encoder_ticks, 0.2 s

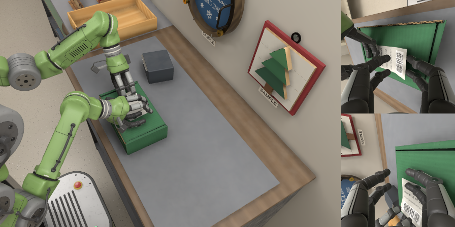R joints -36 -34 34 117 122 86 12, 470 -71 117, 82 -4 -57, -57 4 -82, 32, tips 19 -24 146, 18 24 146, -18 24 147, -18 -24 146. L joints -5 -23 75 64 88 -142 -19, 455 41 113, 0 -50 -86, 4 86 -50, 34, tips 19 25 146, 18 -25 146, -18 -25 147, -18 25 147. Torso joints 676. Base. Camera 225 -621 904, 33 51 -80, 86 -51 3
1633,1661,2433,3384,3436,3028,2183,32,19,-24,146,18,24,146,-18,24,147,-18,-24,146,1994,1781,2901,2777,3045,432,1828,34,19,25,146,18,-25,146,-18,-25,147,-18,25,147,676,0,0,2048

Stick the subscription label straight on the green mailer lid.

1632,1660,2423,3379,3434,3015,2195,40,19,-24,147,18,32,147,-18,33,148,-18,-24,147,2005,1780,2906,2772,3052,424,1824,34,19,25,146,18,-25,146,-18,-25,146,-18,25,147,675,0,0,2048
